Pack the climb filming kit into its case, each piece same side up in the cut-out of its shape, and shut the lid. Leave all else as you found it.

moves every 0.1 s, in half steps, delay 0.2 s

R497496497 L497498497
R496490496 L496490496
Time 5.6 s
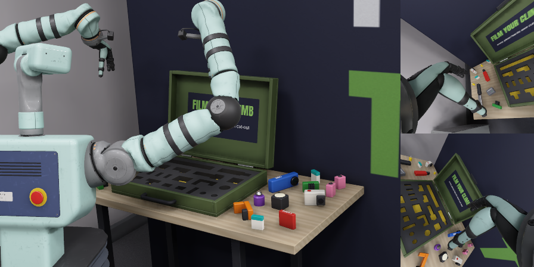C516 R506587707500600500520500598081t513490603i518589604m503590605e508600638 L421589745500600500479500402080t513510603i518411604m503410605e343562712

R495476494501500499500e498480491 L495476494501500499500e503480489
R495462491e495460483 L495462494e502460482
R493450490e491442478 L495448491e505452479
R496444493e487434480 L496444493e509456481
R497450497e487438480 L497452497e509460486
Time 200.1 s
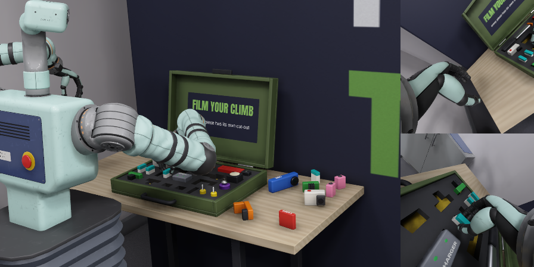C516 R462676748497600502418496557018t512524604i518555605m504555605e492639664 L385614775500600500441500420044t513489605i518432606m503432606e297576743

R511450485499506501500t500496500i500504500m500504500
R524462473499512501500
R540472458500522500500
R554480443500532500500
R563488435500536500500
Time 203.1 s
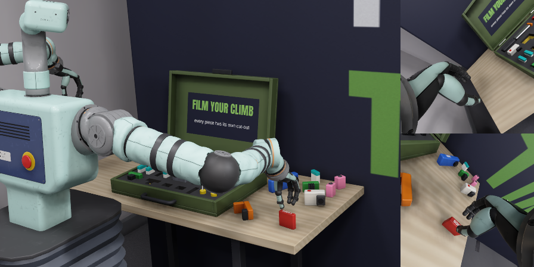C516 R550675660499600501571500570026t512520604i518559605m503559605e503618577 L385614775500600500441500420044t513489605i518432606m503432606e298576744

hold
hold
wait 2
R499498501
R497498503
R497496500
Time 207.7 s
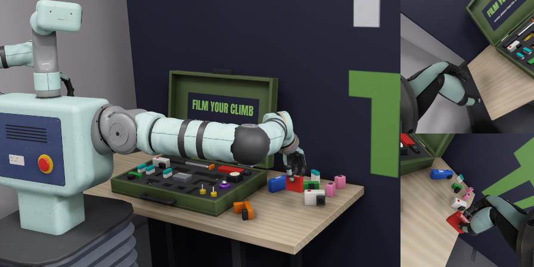C516 R561660675500600500560500580009t513528604i518549605m503550605e533605586 L379614760500600500455500411044t513489605i518432606m503432606e299576712

B498473534
B499487516
hold
hold
hold
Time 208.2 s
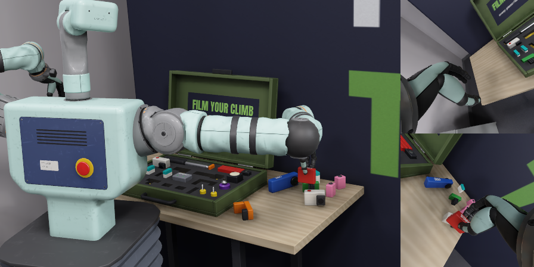C516 R568660688500600500548501587009t513528604i518549605m503550605e549605595 L377614749500600500467500406044t513489605i518432606m503432606e302576693

hold
R506502495501500501500
hold
hold
hold
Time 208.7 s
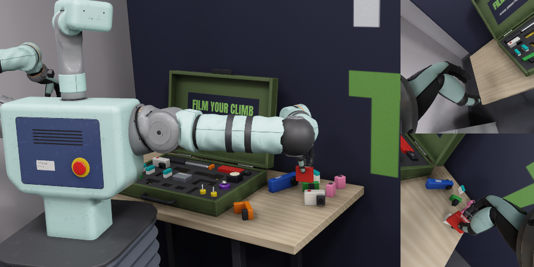C516 R568660688500600500548500587009t513528604i518549605m503550605e548605594 L376614749500600500467500406044t513489605i518432606m503432606e302576694

hold
R486484502501494499500
R473474506503486500500
R454474509504478499500
R439480513504470499500
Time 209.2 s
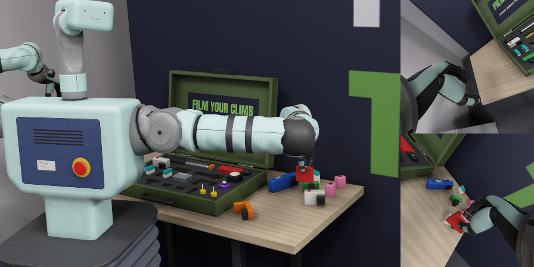C516 R566658688500600501545499589009t513528604i518549605m503550605e548604594 L376614750500600500467500406044t513489605i518432606m503432606e302576694

R431488516506466500500
R430494518507464502500
R430496518507464502500
R430496518506464500500
R430498518506464500500e502532514
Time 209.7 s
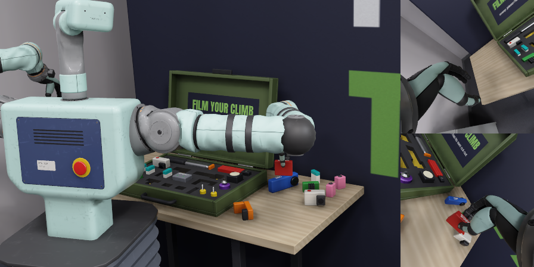C516 R548655693500600506517494598009t513528604i518549605m503550605e548605595 L376614750500600500467500406044t513489605i518432606m503432606e302576694

R430498518506466503500e502536520
R428500516507466505500e502530523
R430498518507464505500e503528527
R430496518506464503500e501536534
R430498518506464503500e500538535
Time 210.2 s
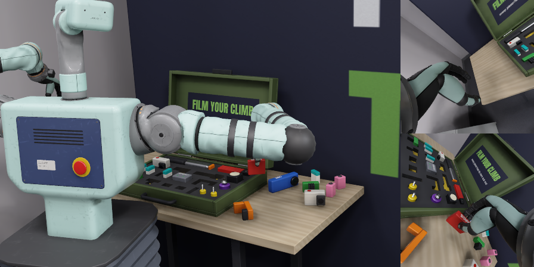C516 R529655699495599511483489598009t513528604i518549605m503550605e549613600 L376614750500600500467500406044t513489605i518432606m503432606e302576694

R430498518504464504500
R431498516505464506500
R430498518505464506500
R430498518504466504500
R431498519504466504500
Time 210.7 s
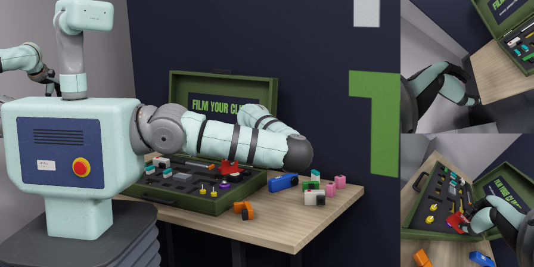C516 R509656704488598512451483586009t513528604i518549605m503550605e549623612 L376614750500600500467500406044t513489605i518432606m503432606e302576694

R433502518504466507500t500512496i499490496
R437512517503466506500
R443524514503470506500
R456542511501478504500
R470554506501486501500
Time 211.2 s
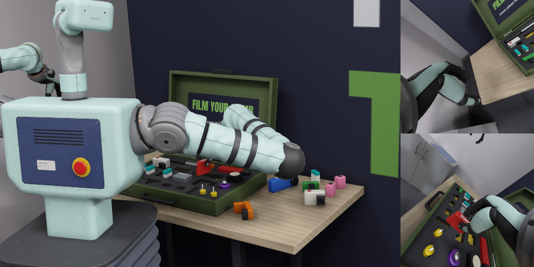C516 R490658710480597510427478565009t512527604i517549605m503549605e545633627 L376614750500600500467500406044t513489605i518432606m503432606e302576694

R486540502501492501500e480538505
R496522498501498501500
hold
hold
hold
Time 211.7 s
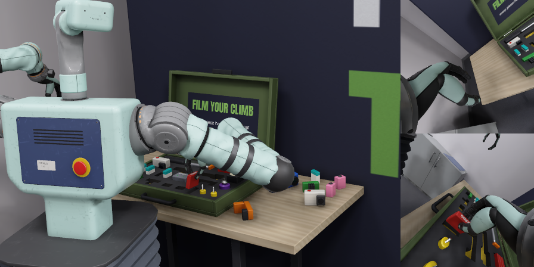C516 R485668711477597508421476557009t512527604i517549605m503549605e540640629 L376614750500600500467500406044t513489605i518432606m503432606e302576694

hold
hold
R501498499
R503498497
hold
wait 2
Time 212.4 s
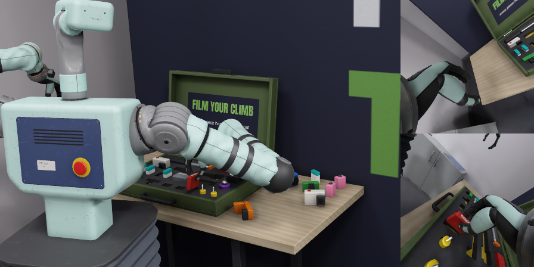C516 R485669711477597509421476557009t512527604i517549605m503549605e540640628 L376614750500600500467500406044t513489605i518432606m503432606e302576694

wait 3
R499500499503500503500
R499504499504500504500
R500506497
R501508499
R503504500
R501500499499500499500
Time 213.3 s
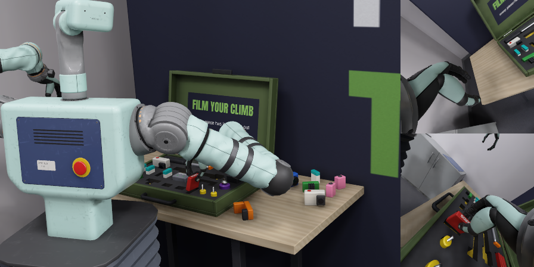C516 R485670711475596510422474557009t512527604i517549605m503549605e539642627 L376614750500600500467500406044t513489605i518432606m503432606e302576694

R494502500495500488500
R489506502493500477500
R486508502491500473500
R486510502490500474500
R491510502494500481500
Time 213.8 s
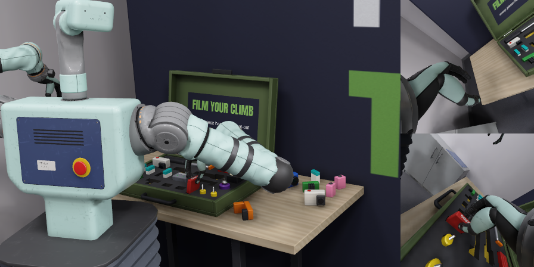C516 R484672712486599506420485558009t512527604i517549605m503549605e540639633 L376614750500600500467500406044t513489605i518432606m503432606e302576694

R497508500498500491500
hold
R500498497
hold
R499498499
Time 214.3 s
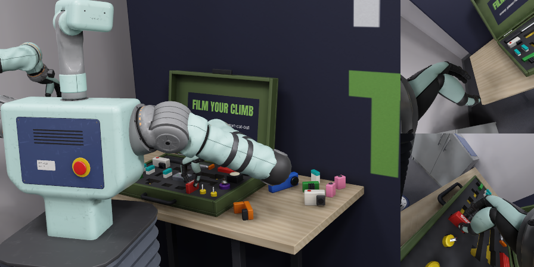C516 R483675712498600502419497558009t512527604i517549605m503549605e540638636 L376614750500600500467500406044t513489605i518432606m503432606e302576694

Rt501509498i500493498m501496499
Rt500503499i500498499m500499499
Rt500499500i500501500m500501500
Ri500502500m500502500
Rt500499500i500502500m500502500
Rt500498500i500502500m500502500
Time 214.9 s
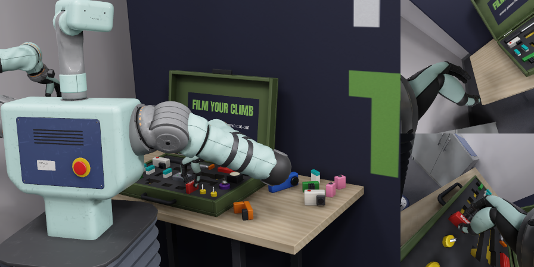C516 R483675712498600502419497558012t512526604i517550605m503550605e540639637 L376614750500600500467500406044t513489605i518432606m503432606e302576694

Ri500502500m500502500
Ri500503500m500503500
Ri500503500m500503500
Rt501500500
R500492497t501499500
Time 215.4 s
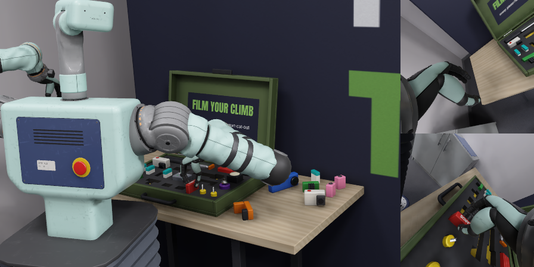C516 R483675712498600502419497558017t512524604i517553605m503553605e540639637 L376614750500600500467500406044t513489605i518432606m503432606e302576694

R500468497
R501446499t500497500i500503500m500503500
R516450499499504499500t500492500i500509500m500508500
R534464502499510499500t500486500i500514500m500513500
R559474503500518500500t500486500i500514500m500514500
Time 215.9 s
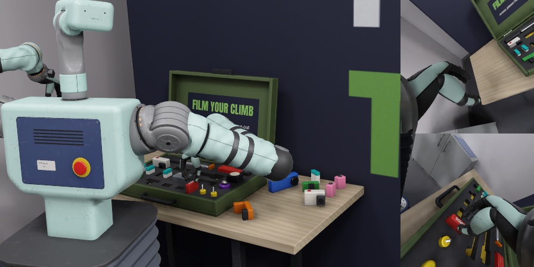C516 R483668712498600502419497558022t512522604i517557605m503557605e542633638 L376614750500600500467500406044t513489605i518432606m503432606e302576694

R583484503500526500500
R599492505500530500500
R607496505499532499500e512486460
R607500505499532499500
R607502505500532497500
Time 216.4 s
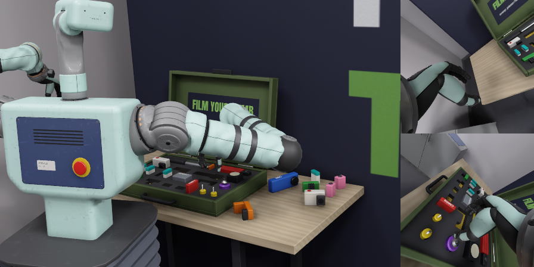C516 R505663714498600502434498575052t512507604i517572605m503572605e547627628 L376614750500600500467500406044t513489605i518432606m503432606e302576694

R609506507500532497500
R607512508499534499500
R606514507499534499500
R607514505500532497500
R607514505500532497500
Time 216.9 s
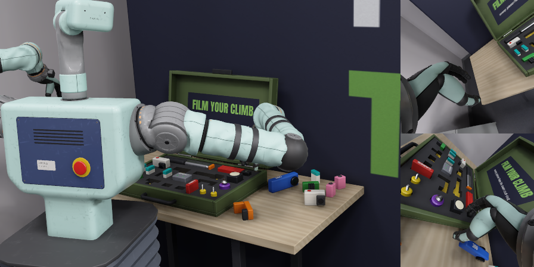C516 R535666716499600500460499592053t512507604i517572605m503572605e548624622 L376614750500600500467500406044t513489605i518432606m503432606e302576694

R606514507500534500500
R602516508499532499500
R593520507500528497500
R575528505500524497500
R559534503500518497500
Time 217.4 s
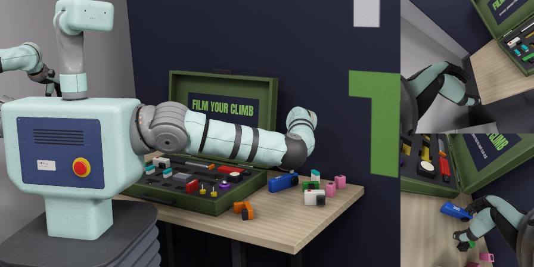C516 R564670718499600500490500599053t512507604i517572605m503572605e548625627 L376614750500600500467500406044t513489605i518432606m503432606e302576694

R537532502500512497500
R518526502500508497500
R508514500
hold
R496496498500500500500
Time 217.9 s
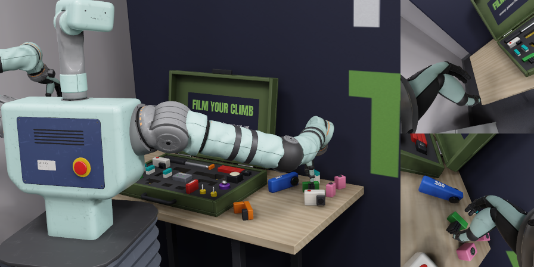C516 R577679719500600500503500600053t512507604i517572605m503572605e546628631 L376614750500600500467500406044t513489605i518432606m503432606e302576694

R496496498
hold
hold
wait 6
R497510500
R497522500500502500500t500504500i500497500m500497500
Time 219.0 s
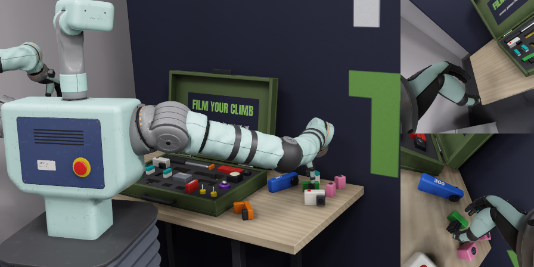C516 R577679719500600500503500600053t512507604i517572605m503572605e546628631 L376614750500600500467500406044t513489605i518432606m503432606e302576694

R499522499t500506500i500495500m500495500
R499516499t500506500m500495500
R499508499t500505500i500495500m500495500
Rt500504500i500495500m500495500
Rt500504500i500495500m500495500
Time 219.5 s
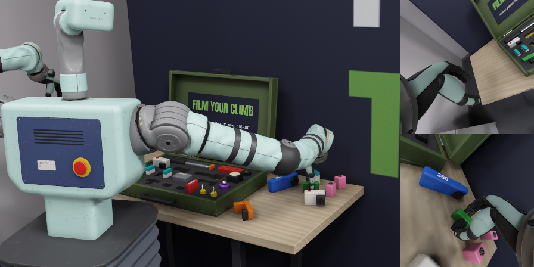C516 R577684720500600500504500600043t512512604i517568605m503568605e545631632 L376614750500600500467500406044t513489605i518432606m503432606e302576694

Rt500504500i500495500m500495500
Rt500502500i500499500m500499500
Rt501509499i500496499m500498499
Rt501515497i500492498m500496498
Rt501517497i500490498m500495498
Rt501517497i500489498m500494499
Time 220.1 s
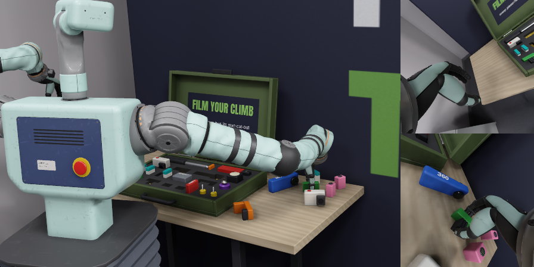C516 R577685720500600500504500600036t513515604i517563605m503564605e545631632 L376614750500600500467500406044t513489605i518432606m503432606e302576694

hold
R499494499
R499484499m500493498
R496470498
R485460495500502500500
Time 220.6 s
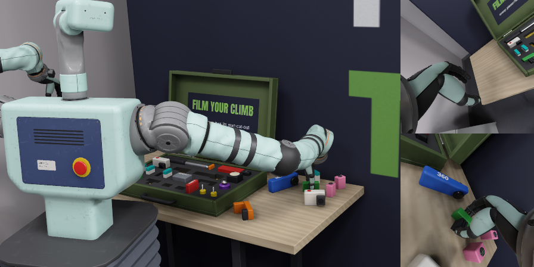C516 R577683720500600500504500600035t513515604i518563605m503563605e545630632 L376614750500600500467500406044t513489605i518432606m503432606e302576694

R469456487499504499500
R449450479496508498500
R432446475494510500500
R419448476496512501500
R409454480496514501500
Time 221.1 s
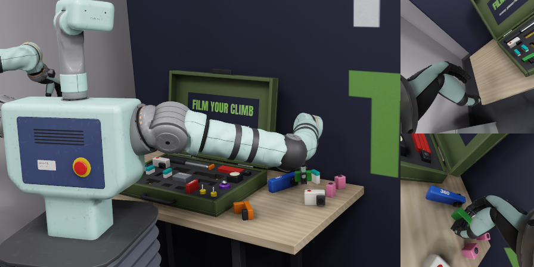C516 R566671716502600497510502600035t513515604i518563605m503563605e549622622 L376614749500600500467500406044t513489605i518432606m503432606e302576694

R403464483494514500500
R400470488494514500500
R398474492493512501500
R398476498493512501500
R398476504493514501500
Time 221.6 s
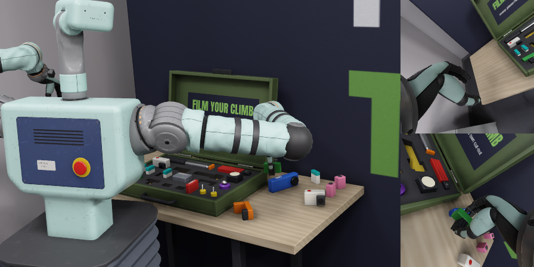C516 R540662712502600492523507597035t513515604i518563605m503563605e551615620 L376614750500600500467500406044t513489605i518432606m503432606e302576694

R398478506493514501500
R397482512494512500500
R399488516496512501500e476524584
R400496521494512503500
R401500522494512503500
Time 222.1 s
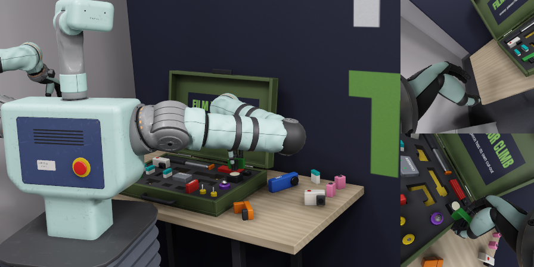C516 R512658714501599487535512593035t513515604i518563605m503563605e547619638 L376614750500600500467500406044t513489605i518432606m503432606e302576694

R401502525496512501500
R401504528496512501500
R402504532496512501500
R405504535496512501500
R406506536496512501500e424502580
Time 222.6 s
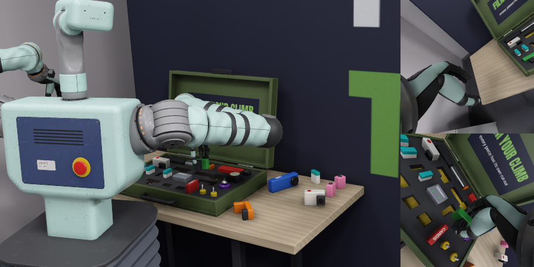C516 R484660722498598482545517587035t513515604i518563605m503563605e534620665 L376614750500600500467500406044t513489605i518432606m503432606e302576694

R408506538497510503500e419504571
R412510537497510503500e419502563
R419512536497510503500e420504551
R432514532497508503500
R448518526499506501500
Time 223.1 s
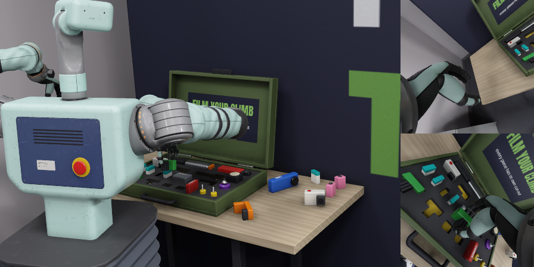C516 R461663732496597478553521582035t513515604i518563605m503563605e516620681 L376615750500600500467500406044t513489605i518432606m503432606e302576694

R462522518
R475522512501502501500t500517496m501494499
R490520504501502501500
R499516499
hold
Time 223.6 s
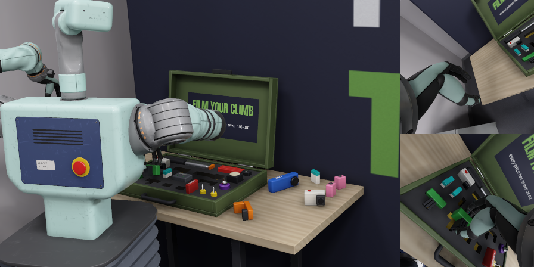C516 R448669738494597476557523579035t512515604i518563605m504563605e500623688 L376614750500600500467500406044t513489605i518432606m503432606e302576694

hold
hold
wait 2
R504498496
Rt502516496
hold
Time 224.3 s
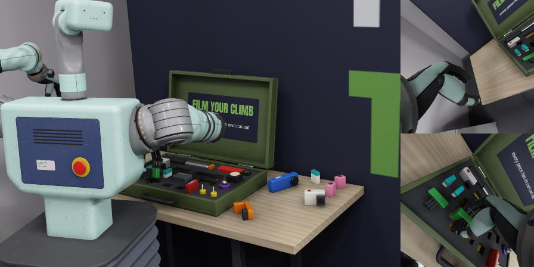C516 R449671738494597477557523579035t512516604i518563605m504564606e500624687 L376614750500600500467500406044t513489605i518432606m503432606e302576694

hold
hold
hold
hold
R502500496500502497500
R502504496500504497500
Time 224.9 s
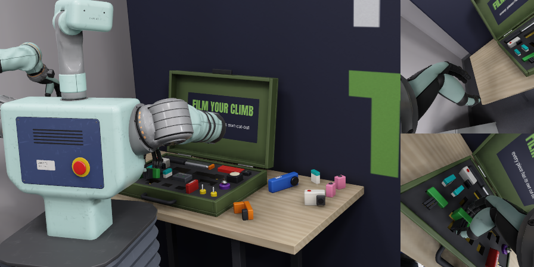C516 R449671738494597477557523579035t512515604i518563605m504563605e501624687 L376614750500600500467500406044t513489605i518432606m503432606e302576694

R503504497
R501504499t503517497
R499502499
R499500499501500501500
R502500496507502507500
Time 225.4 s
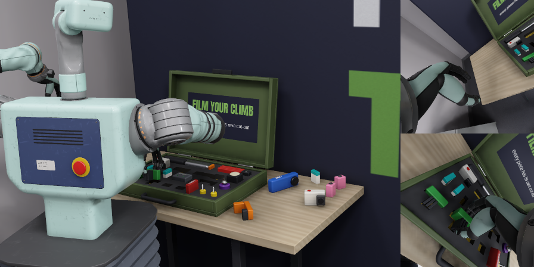C516 R449672738495597477558522578035t513515604i518563605m504563605e500624687 L376614750500600500467500406044t513489605i518432606m503432606e302576694

R507500493509502513500
R510498499507500510500
R507498502506500503500
R502502496515502492500
R496506490522500483500
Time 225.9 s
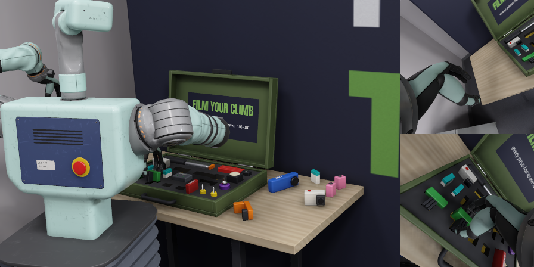C516 R450673739488598482557522579035t514515604i518563605m504563605e504627685 L376614750500600500467500406044t513489605i518432606m503432606e302576694

R494510487524500481500
R495512488519500485500
R498512491510500493500
R500510494
R500504497
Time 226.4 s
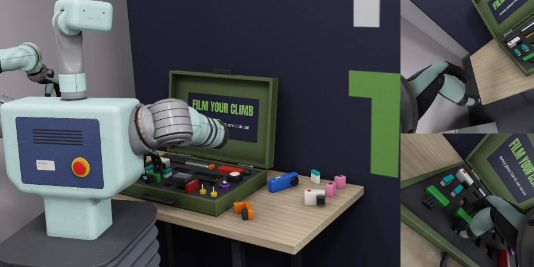C516 R449676737501600499559500581035t513515604i518562605m504563605e502629685 L376614750500600500467500406044t513489605i518432606m503432606e302576694

Rt500517496
hold
R501496499501500499500
hold
Rt501513498i500493499m500496499
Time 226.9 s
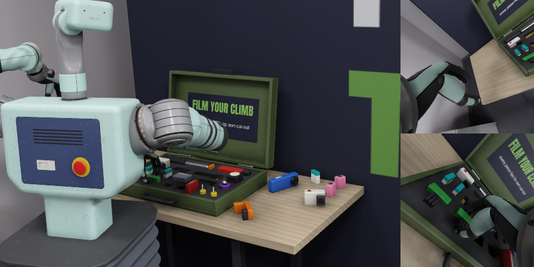C516 R449678737501600500559500581035t513515604i518562605m504563605e502630684 L376614750500600500467500406044t513489605i518432606m503432606e302576694

R502498496t500504500i500497500m500498500
Rt500499500i500501500m500501500
Rt500499500i500501500m500501500
Rt500499500i500502500m500502500
Rt500498500i500502500m500503500
Rt500496500i500504500m500504500
